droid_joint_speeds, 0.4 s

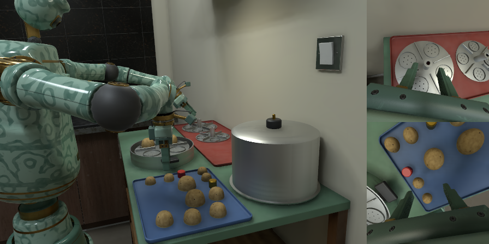R joints 86 50 -88 118 112 -105 115, 428 -207 79, 0 0 -100, -24 -97 0, 66. L joints 94 49 -104 61 116 -39 -5, 704 383 85, 60 -22 -77, -35 -94 0, 44. Torso joints 297. Base. Camera 279 -996 399, 25 94 -24, 96 -27 -6

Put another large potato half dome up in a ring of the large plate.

[-0.15, 0.39, 0.16, -0.35, -0.03, 0.11, -0.97, 0.40, 0.00, 0.00, 0.00, 0.00, 0.00, 0.00, 0.00, 0.60, 0.000, 0.000, 0.000, 0.000]
